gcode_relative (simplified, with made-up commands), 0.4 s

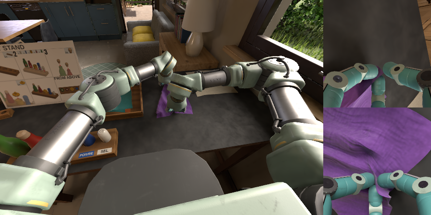R 491 -152 14, 37 -8 -93, -91 16 -38, 5, tips 0 -12 143, 9 4 142, -9 3 141. L 695 -145 39, 56 -14 -81, 83 9 56, 7, tips 0 17 147, 8 -3 146, -8 -3 146. Base. Head -10 48. Camera 104 -15 478, 65 -12 -75, -17 -98 0

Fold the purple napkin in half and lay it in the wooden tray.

T1 G91 G1 X0.3 Y0.2 Z1.5 A0.0 B0.0 C0.0 S18.1
T1 M100 (thumb) 0.0 -1.7 0.9
T1 M100 (index) 3.9 1.8 2.4
T1 M100 (middle) -4.1 2.7 2.3
T2 G91 G1 X0.0 Y0.0 Z0.0 A0.0 B0.0 C0.0 S0.0
